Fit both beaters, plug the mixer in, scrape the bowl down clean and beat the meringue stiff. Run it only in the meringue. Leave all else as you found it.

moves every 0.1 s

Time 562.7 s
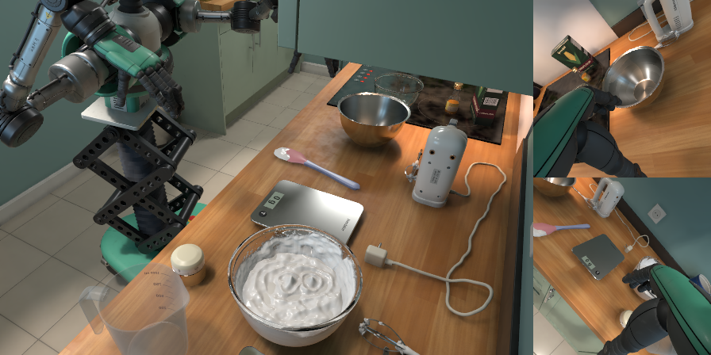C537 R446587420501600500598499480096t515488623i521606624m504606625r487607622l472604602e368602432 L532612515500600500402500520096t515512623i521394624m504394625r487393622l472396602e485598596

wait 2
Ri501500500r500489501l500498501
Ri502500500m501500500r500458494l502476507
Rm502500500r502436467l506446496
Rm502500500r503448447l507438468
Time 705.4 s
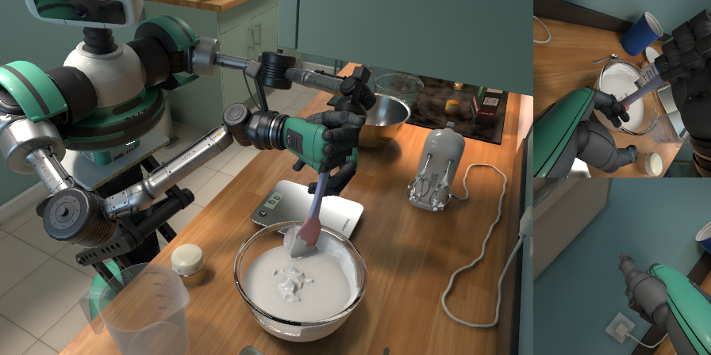C537 R540581381599496513512488401000t554600578i523546556m505544552r488542546l471541544e418623378 L518612394414529458449461577034t515478624i523429625m506429625r490460566l479461559e508607507

R472499516501496498500e482510491
R471500513502497498500e481509490
R470500509502497499500
R469500503502497499500
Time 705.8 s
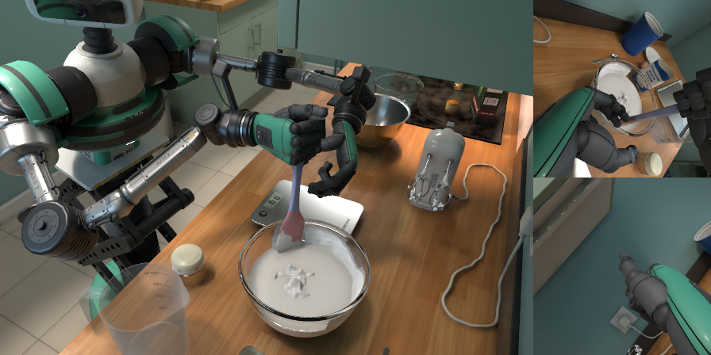C537 R528580387598493518517486402000t554600578i523546556m505543552r488542546l471541545e409627373 L518612394414529458449461577034t515478624i523429625m506429625r490460566l479461559e508607507

R469499497503497499500
R470499491503496499500
R472498485503496499500e467498486
R475499480503497500500e466494486
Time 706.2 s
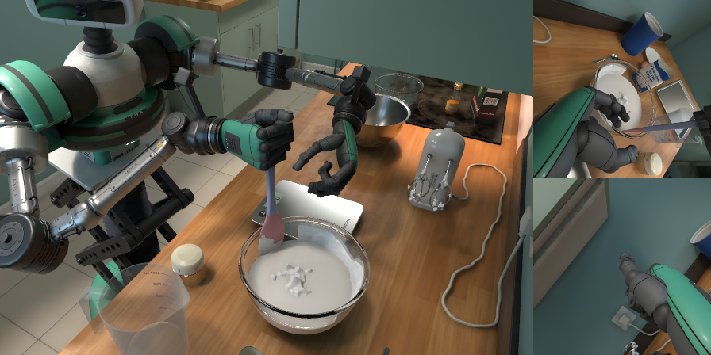C537 R515580384596489524523487403000t554600578i523546556m505543551r488542546l471541545e396629368 L518612394414529458449461577034t515478624i523429625m506429625r490460566l479461559e508607507

R477499476503497501500e467493488
R483499474502497501500e472492490
R492498473502497501500e480490492
R505497477e497490495
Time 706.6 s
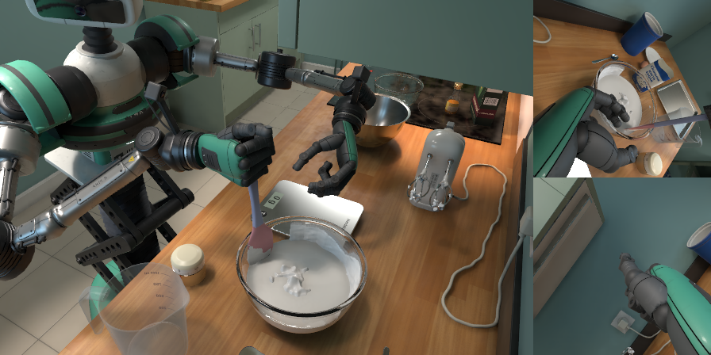C537 R508579374595485529528490404000t554600578i523546556m505543551r488542546l471541545e384627364 L518612394414529458449461577034t515478624i523429625m506429625r490460566l479461559e508607507

R516496483
R519496489
R516495492
R509496496
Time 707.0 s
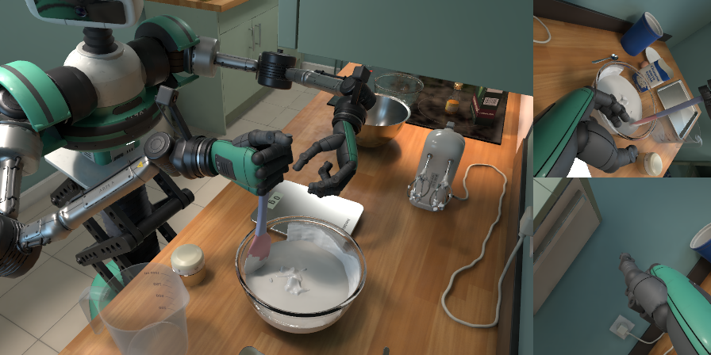C537 R515578368595486529528491404000t554600578i523546556m505544553r488542546l471541544e389625364 L518612394414529458449461577034t515478624i523429625m506429625r490460566l479461559e508607507

hold
hold
hold
R498501507499501500500 L502499501498498500500
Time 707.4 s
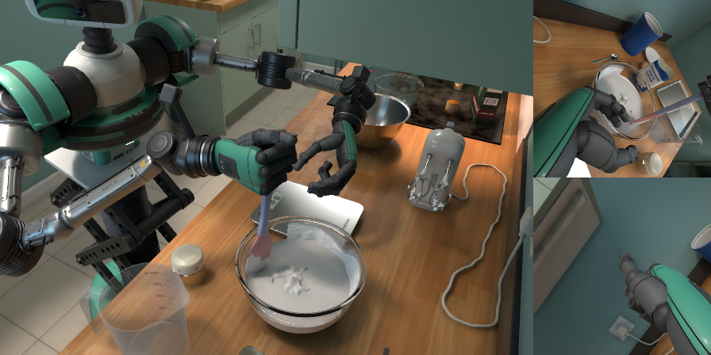C537 R515577368595487529528491404000t554600578i523546556m505544553r488542546l471541544e390625364 L518612394414529458449461577034t515478624i523429625m506429625r490460566l479461559e508607507

R496502515497503500500 L505499502495495500500
R494502523496504499500 L508499504492493500500
R494503528496505499500e507509506 L510498505490491499500
R497504529497506500500e511508507 L511498505489490500500
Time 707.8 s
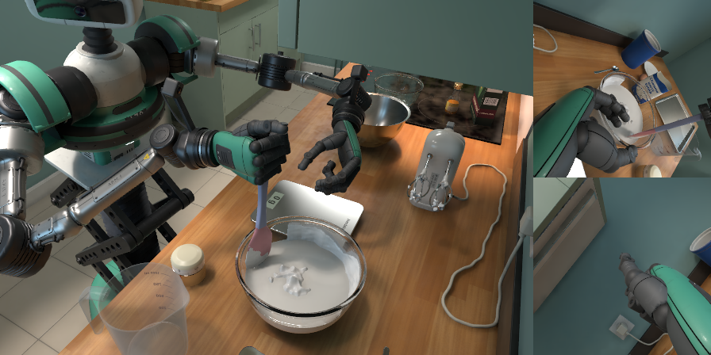C537 R513579376596488524522485404000t554600578i523546556m505544552r488542546l471541544e392628366 L522612395419524447442470575034t515478624i523429625m506429625r490460566l479461559e509611514

R500503527497506500500e516507509 L511498504489490500500
R507502523498506501500e522506511 L510499504489490500500
R513501519499507502500e527503512 L510499504489490500500
R518500516500507502500e530500513 L510499504489490500500
